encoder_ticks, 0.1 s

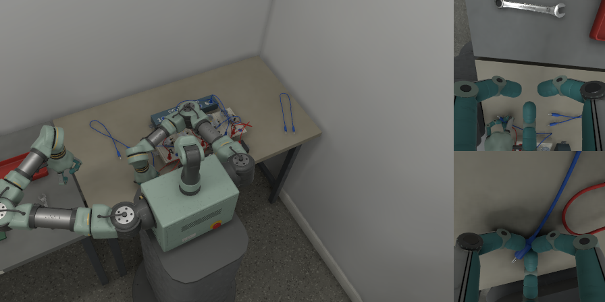R joints 79 3 -100 111 -130 110 24, 306 32 1, -12 -14 -98, -62 -76 19, 9, tips 0 -14 131, 9 7 131, -9 8 131. L joints 97 66 -82 122 -125 126 48, 393 329 187, 0 0 -100, 81 58 0, 24, tips 0 20 133, 17 -10 132, -17 -10 133. Torso joints 370. Base. Camera -520 328 1540, 45 -37 -81, -50 -86 11
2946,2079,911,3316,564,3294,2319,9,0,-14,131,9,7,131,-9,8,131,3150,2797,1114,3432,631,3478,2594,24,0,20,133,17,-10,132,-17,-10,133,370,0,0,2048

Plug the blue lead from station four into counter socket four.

2955,2080,919,3321,572,3300,2319,0,0,-9,129,7,2,128,-7,1,128,3150,2798,1114,3432,631,3478,2594,24,0,20,133,17,-10,133,-18,-10,133,370,0,0,2048
